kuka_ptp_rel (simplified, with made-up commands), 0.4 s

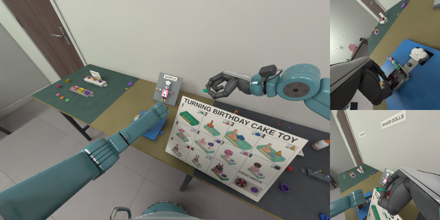R joints 60 66 -50 123 77 -44 68, 476 -151 323, -3 77 -64, 100 3 0, 0, tips 18 35 106, 19 56 108, 7 43 69. L joints 48 -4 -50 56 -7 -108 100, 516 133 16, -15 10 -98, -40 -92 -3, 0, tips 18 -35 106, 19 -56 108, 7 -44 69. Torso joints 330. Base. Head 0 48. Camera 139 0 604, 67 0 -74, 0 -100 0

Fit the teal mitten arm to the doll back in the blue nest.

L: GRIP(5.2)
L: SET_thumb({thumb_x -0.6, thumb_y 3.5, thumb_z 0.2})
L: SET_index({index_x -0.1, index_y -4.3, index_z 0.4})
